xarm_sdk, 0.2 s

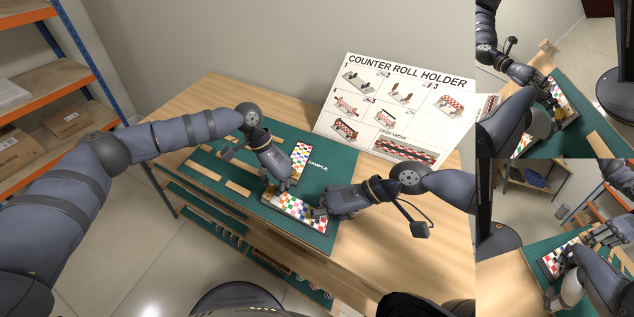R 323 -272 24, 0 2 -100, 8 100 2, 34, tips 15 13 110, 15 81 110, 7 43 74, -10 40 66, -21 39 60. L 412 -120 67, 0 -1 -100, 65 76 0, 14, tips 16 -33 123, 24 -67 126, 6 -57 123, -10 -42 56, -22 -41 51. Base. Head -3 51. Camera 126 -4 560, 63 -4 -78, -6 -100 0
right.set_servo_cartesian([323.2, -272.3, 24.5, 179.0, -0.1, 175.3])
right.set_gripper_position(302)
right.move_thumb(15.3, 13.1, 109.9)
right.move_index(15.1, 81.1, 110.1)
right.move_middle(6.5, 43.4, 74.0)
right.move_ring(-9.8, 40.3, 66.2)
right.move_little(-21.1, 38.9, 59.7)
left.set_servo_cartesian([412.4, -119.6, 67.0, -179.8, 0.4, 139.6])
left.set_gripper_position(125)
left.move_thumb(15.6, -32.7, 123.4)
left.move_index(24.3, -66.6, 125.9)
left.move_middle(6.1, -57.0, 122.9)
left.move_ring(-10.3, -42.0, 56.1)
left.move_little(-21.7, -41.2, 51.2)
base.move(0.0, 0.0, 0.0)
head.move(-3.4, 51.1)

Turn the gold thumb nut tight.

right.set_servo_cartesian([323.0, -275.9, 18.8, 179.9, -0.1, 175.3])
right.set_gripper_position(293)
right.move_thumb(15.4, 13.2, 109.8)
right.move_index(15.2, 78.4, 111.6)
right.move_middle(6.6, 43.4, 74.2)
right.move_ring(-9.9, 39.8, 65.6)
right.move_little(-20.8, 38.8, 59.8)
left.set_servo_cartesian([411.8, -119.8, 67.0, -180.2, 0.0, 131.6])
left.set_gripper_position(0)
left.move_thumb(15.6, -60.9, 111.7)
left.move_index(20.8, -44.2, 118.3)
left.move_middle(6.0, -50.5, 120.3)
left.move_ring(-10.1, -41.9, 56.4)
left.move_little(-21.6, -42.1, 50.5)
